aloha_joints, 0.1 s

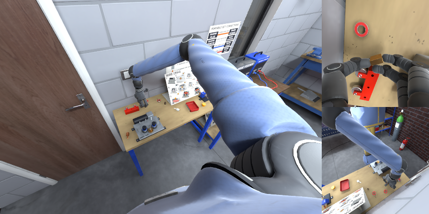R joints 93 24 -125 74 -59 11 -50, 903 -220 35, 0 0 -100, -98 -20 0, 12, tips 0 -21 159, 15 24 161, -15 3 158. Torso joints 816. Base. Camera 132 -41 812, 62 -31 -72, -44 -90 0
[1.625, 0.424, -2.177, 1.286, -1.023, 0.197, -0.867, 0.08, 0.000, -0.021, 0.159, 0.015, 0.024, 0.161, -0.015, 0.003, 0.158, 0.816, 0.000, 0.000, 0.000]

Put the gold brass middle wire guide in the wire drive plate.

[1.649, 0.461, -2.193, 1.327, -1.015, 0.197, -1.000, 0.00, 0.000, -0.016, 0.156, 0.015, 0.016, 0.158, -0.015, 0.003, 0.158, 0.815, 0.000, 0.000, 0.000]
